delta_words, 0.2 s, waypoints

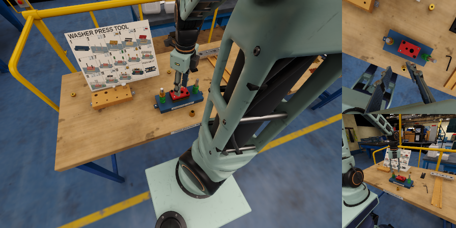R 44 446 419, -1 100 1, 52 0 85, 50. Base. Camera 625, 0 85 53, 100 0 0

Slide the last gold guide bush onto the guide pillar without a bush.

R right 44 down 20 near 18 cw 4 tipright 1
